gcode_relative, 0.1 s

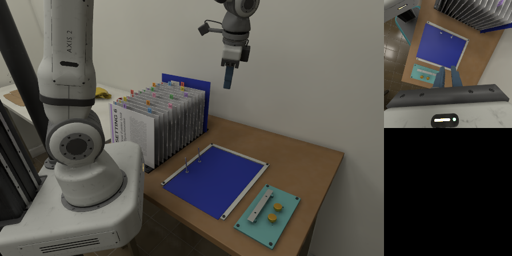R 462 170 361, -11 18 -98, 36 92 13, 15. Base. Camera 280 -510 609, 8 87 -49, 99 -14 -8

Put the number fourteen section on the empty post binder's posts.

G91 G1 X-8.0 Y22.6 Z-5.3 A0.0 B1.2 C-1.4 S14.5
